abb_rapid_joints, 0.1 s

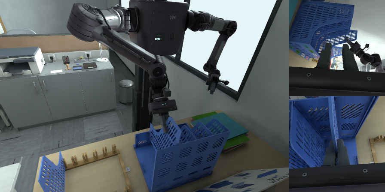R joints 96 39 -126 117 -47 -49 -18, 503 -155 285, 64 -5 -77, -6 -100 1, 2. L joints -10 86 -80 101 64 40 -29, 281 311 266, 69 -71 -14, 10 -10 99, 20. Torso joints 931. Base. Camera 879 -430 728, -78 34 -53, 38 92 4
T_ROB_R: MoveAbsJ [96.2,39.0,-126.0,117.5,-47.4,-48.8,-18.3], vmax, fine, tool0;
T_ROB_R: g_MoveTo 2.4;
T_ROB_L: MoveAbsJ [-9.9,85.6,-80.1,101.4,64.1,40.4,-29.1], vmax, fine, tool0;
T_ROB_L: g_MoveTo 20.5;
Set_torso [931.5];
Set_base [0.0,0.0,0.0];

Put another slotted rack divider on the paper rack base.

T_ROB_R: MoveAbsJ [89.5,39.0,-126.7,113.1,-38.3,-51.8,-26.5], vmax, fine, tool0;
T_ROB_R: g_MoveTo 0.4;
T_ROB_L: MoveAbsJ [-9.9,85.6,-80.1,101.4,64.2,40.5,-29.0], vmax, fine, tool0;
Set_base [-0.1,-0.1,0.0];
